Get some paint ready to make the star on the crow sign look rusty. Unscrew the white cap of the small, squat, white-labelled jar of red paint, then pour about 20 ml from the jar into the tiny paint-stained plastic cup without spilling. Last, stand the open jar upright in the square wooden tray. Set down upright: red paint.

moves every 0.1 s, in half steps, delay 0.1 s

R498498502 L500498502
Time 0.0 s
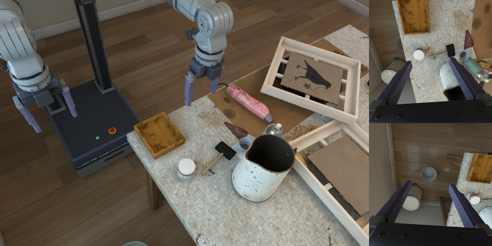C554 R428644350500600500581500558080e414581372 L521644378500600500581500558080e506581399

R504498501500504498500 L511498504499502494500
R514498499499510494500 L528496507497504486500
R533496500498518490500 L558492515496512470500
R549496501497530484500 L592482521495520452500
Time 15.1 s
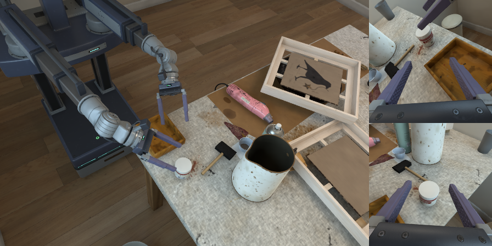C554 R508694356587547485484500401080e436665383 L505699394518554418404529498080e476665464

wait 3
R506512499502500508500
R516528497503500516500
R528546497505500526500
R532554496506500531500
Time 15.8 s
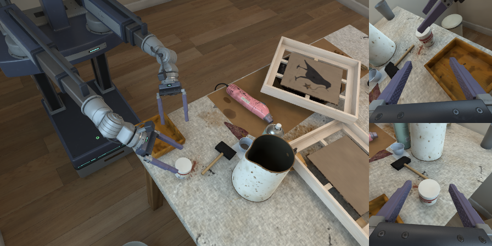C554 R511700356582555486484500401080e442665382 L505699394518554418404529498080e476665464

R526546495505500527500
R516530497503500518500
R506514501502500510500
hold
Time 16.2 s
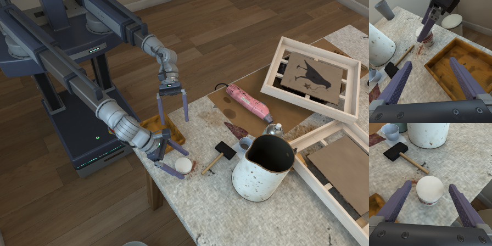C554 R515707355573567488484500401080e451665380 L505699394518554418404529498080e476665464

hold
R498498498500500500460
R500498498500500500460
R500498500500500500460
hold
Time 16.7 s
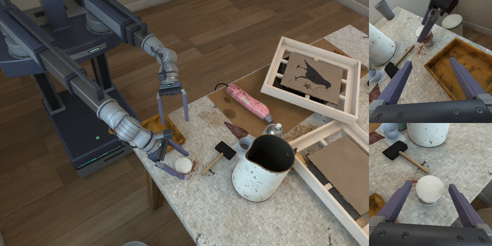C554 R515707355573567488484500401070e451665379 L505699394518554418404529498080e476665464

R498496500498500500460
R498496500498500500460
R498498500500500500490
R500498500500500500490
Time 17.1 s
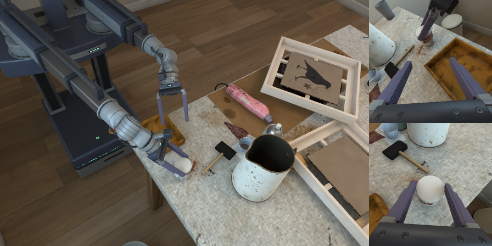C554 R515707355573567488484500401059e451665380 L505699394518554418404529498080e476665464

R500498500500500500490
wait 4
R496488501499500494500
R492474502497500486500
R486452503495500474500
R481436508497500466500
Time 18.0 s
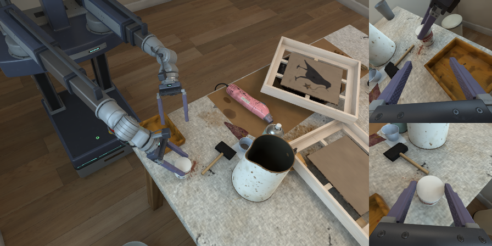C554 R514704355577562487484500401059e447665381 L505699394518554418404529498080e476665464

R474438525508500466500 L498500502
R474452544521500472500 L500506500504500501500
R476472556533500483500 L500518492511500502500
R479488559539500490500 L502528477516502501500
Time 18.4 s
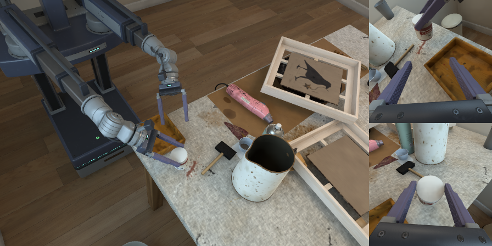C554 R509694361589546491484512402059e436665385 L505700394517556419404528499080e477665462

R483496548534500496500 L504526444516506499500
R490498532522500500500 L508520417512508500500
R495498515512500500500 L511510408508508500500
L509502419502506500500
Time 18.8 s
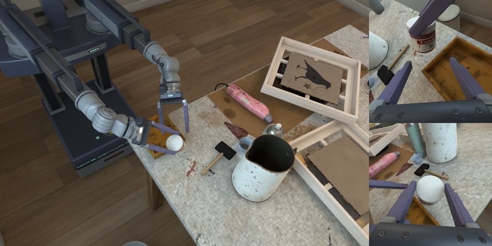C554 R506693370589545501484533407059e433665387 L506705381514564424404528506080e482665446

L505498440500504500500
L503498463
L501496485500502500500
L499496496
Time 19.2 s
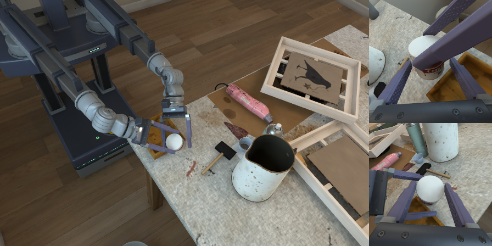C554 R506693370589545501484534407059e433665387 L508705370512564424404528508080e485665437

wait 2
L500498500500500500460
L500498500500500500460
L498498502500500500460
L498496502500500500460
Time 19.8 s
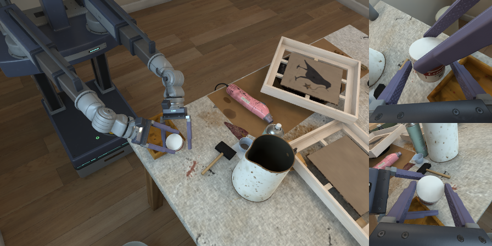C554 R506693370589545501484533407059e433665387 L508705370512564424404528509074e485665437

L498496500500500500460
L500498500500500500460
L498498500500500500490
L498498500500500500490
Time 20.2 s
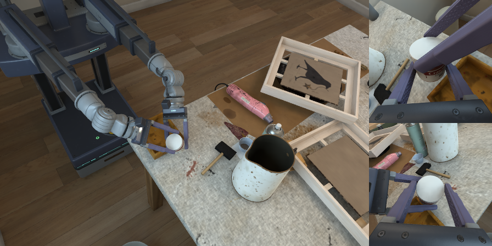C554 R506693370589545501484533407059e433665387 L508705370512564424404528509056e485665437

R500496502498498498500 L498498500500502502490
R500496502494492499500 L498498500499508504500
R501496504487480498500 L496498501500518508500
R501496504481466498500 L492500500501530516500
R501496506477454496500 L490500500502538520500
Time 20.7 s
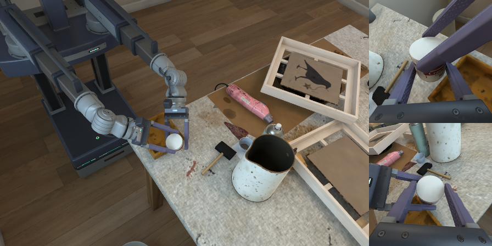C554 R506693370589544507494528404059e434665384 L507705370502564423404523517056e490665437

R499496504477448496500 L489500498504542520500
R499496504480448494500 L490500500505544517500
R499496504482450493500 L492498500505544515500
R499496504484450493500 L492498502507542513500
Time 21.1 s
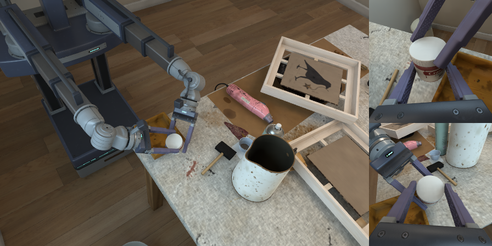C554 R506693371584544532529513405059e438665370 L506705370471564429412511546056e506665432

R499496504486450492500 L493498503506542511500
R499496504486450492500 L494498503508542511500
R499496504488450490500 L495498505508542509500
R497496505488450490500 L493498505510542508500
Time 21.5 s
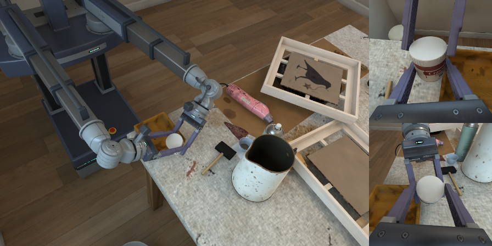C554 R506693372571544555561502421059e446665356 L505706370447564444429502570056e520665423

R496496503490450490500 L493498505512542508500
R496496503489450488500 L495498505512544508500
R498496502489450488500 L497498507511544506500
R498496502491456487500 L497498507511538504500
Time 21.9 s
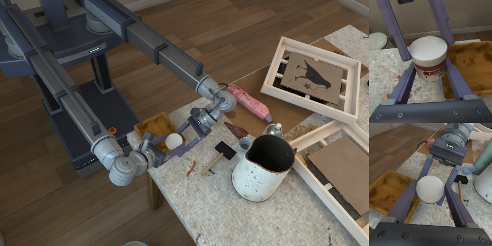C554 R505693372551544574585491447059e458665345 L504706371431565468454493588056e530665409

R498496502494466489500 L497496505511528504500
R498496502497478493511 L497496505506518501500
R498496502
L496496503502502500500
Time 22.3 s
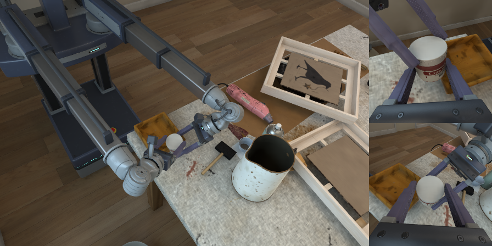C554 R505693372539544581592486463062e464665341 L504706372426564482467488594056e533665402

hold
L500496500500500500500
hold
R498496500500506502500 L500498500498496498500
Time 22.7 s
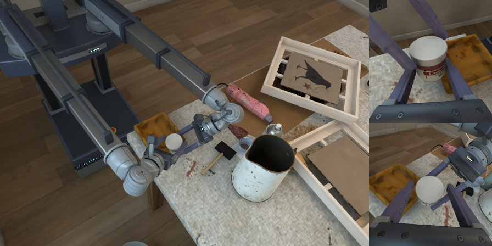C554 R505693372540544581592486463070e464665341 L504706372426564482467488594056e533665401

R500496500503516504500 L498498500496486499500
R500496502506532509500 L498496498491472498500
R502496502509550513500 L499496496487458494500
R502496500511562514500 L501496496486448492500
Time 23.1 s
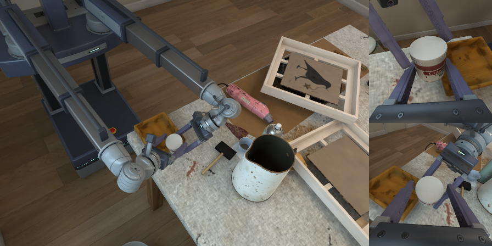C554 R506693372553544573582493444070e456665346 L504706371432565466451494587056e529665410

R502496498513566514500 L503496495486444490500
R501496496515566513500 L505496495488442488500
R499496496516566511500 L506498497487442486500
R499498496518568511500 L506498499489444484500
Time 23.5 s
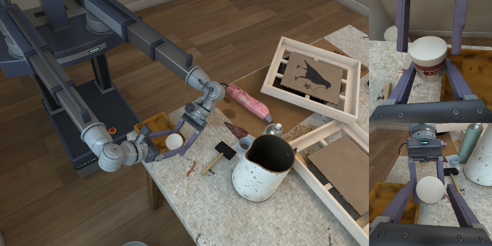C554 R506693371577544546548507413070e442665362 L505706370457565437420505560056e514665427

R500498498520566508500 L506496499490444481500
R499498496522564508500 L508498500494444481500
R499498496525564505500 L509498502496444478500
R499498496525556503500 L509496502498454478500
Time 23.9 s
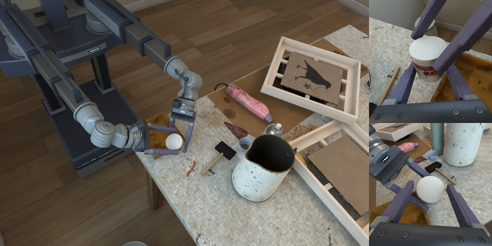C554 R506693370589544514504524403070e434665380 L507706370493565424405519525056e495665436

R500498498519540502500 L507494503499466482500
R500500498513522502460 L504496501500480488500
R500498498506510501460
R500498500502502500460
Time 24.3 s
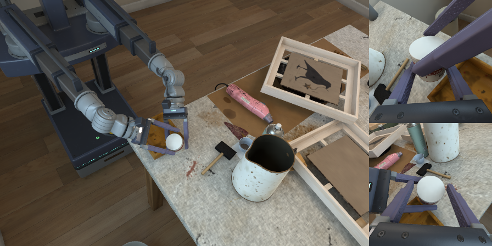C554 R506693370590544501484534407070e433665387 L508705370512564424404528509056e485665437

hold
R498498502500500500460
R498498502500500500490
R498498502498496500490 L498498500500502502500
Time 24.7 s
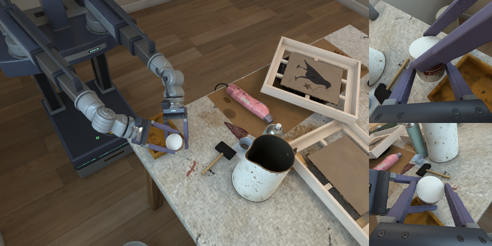C554 R506693370590544501484534407059e433665387 L508705370512564424404528509056e485665437

R500496502494490499490 L498498500499506504500
R500496502487480498500 L496498499500516508500
R499496504483470497500 L493500497501528514500
R499496504481460498500 L491500498501536516500
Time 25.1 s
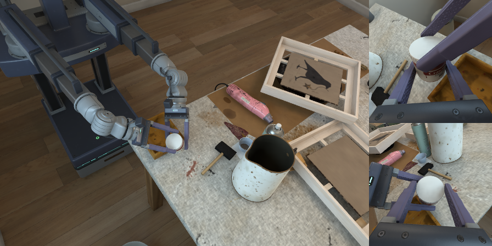C554 R506693370589544509497527404059e434665383 L507705370500564423404523519056e491665437

R499496504479454496500 L491500498503540516500
R499496504481452496500 L492500500505540515500
R499496504483452495500 L492500500507542515500
R499498504484450493500 L492500502507542513500
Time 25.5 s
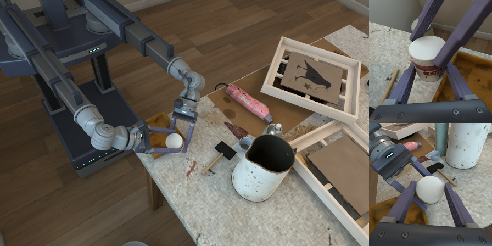C554 R506692371584544532529513405059e438665370 L506706370471565429412511546056e506665432

R497496505484450493500 L492500502508542511500
R497496505486450492500 L493500503508542511500
R496496503488452492500 L495500505510542510500
R496496503488452490500 L495500505510542508500
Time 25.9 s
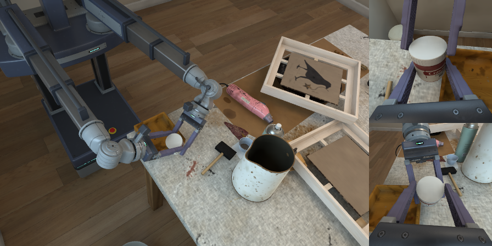C554 R506692372571543556561502421059e446665356 L505706370447565445429502570056e520665423

R496496503488450490500 L495498505512542508500
R496496503489450488500 L495498507511542506500
R496496501489450488500 L497498507513542506500
R496496501491456487500 L497498507513538504500
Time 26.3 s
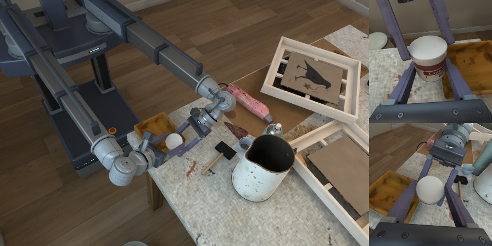C554 R505692372551543574584491447059e457665345 L504706371431565468453493588056e530665409

R496498501494466491500 L499498504511530502500
R496496501497478493500 L499498504506520501500
R496492501499490494500 L499500504504510499500
R496492501 L498500502502502498500
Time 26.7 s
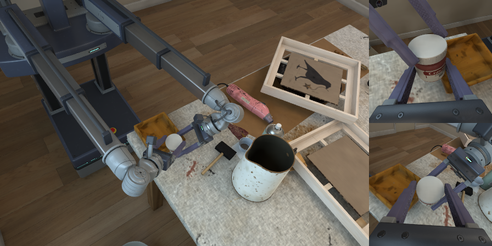C554 R505692372540543581592485463059e464665340 L504706372426565483467487594056e533665401

hold
hold
hold
R492490489502502498500 L500502502502500498500
R483486475503504495500 L503504504503498495500
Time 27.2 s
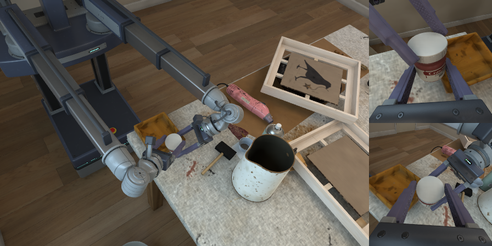C554 R504691371541542581591484462059e462665339 L504707372427566483467487594056e533665401

R473488442504510497500 L508502509504494497500
R468496421500516500500 L521498514500486500500
R484510428497522507500 L546486528495474505500
R507526454492524514500 L569472542488460512500
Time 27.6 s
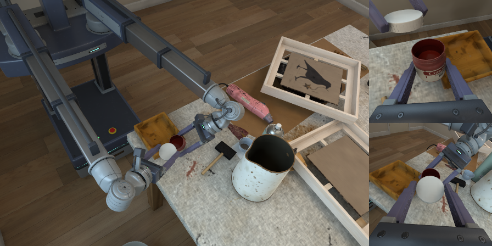C554 R500691357549541577587485453059e454665330 L509707375429567476458487590056e536665407

R527538481488526521500 L583460551483454516500
R536544495486526523500 L585454551479454516500
R537544503486524525500 L587452548476454513500
R537542503488524525500 L586452546474454511500
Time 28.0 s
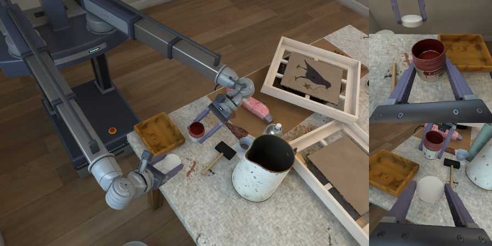C554 R506700355554555564579493439059e457665335 L527699385436554445432493573056e546665434

R537538503490524522500 L589454548475454507500
R537530503491522518500 L587458548478452504500
R533520504494518513500 L580470546486454503500
R527510503497516507500 L571482541492460500500
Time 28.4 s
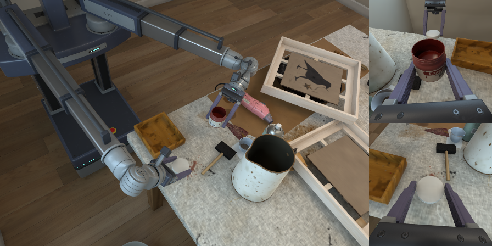C554 R514707355554566552569500428059e464665342 L545691395457542420412499547056e549665457

R521502504498512502500 L552490529496472499500
R513498504 L530494519500482500500
L512498510500490500500
hold
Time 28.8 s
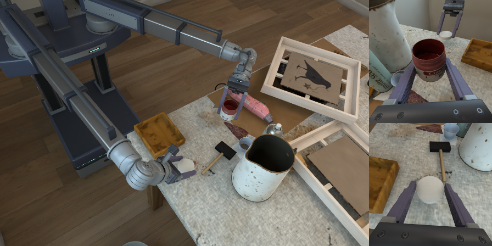C554 R518707356556567548565500424059e466665344 L553691400469540414406500533056e549665464

hold
hold
hold
L498496500
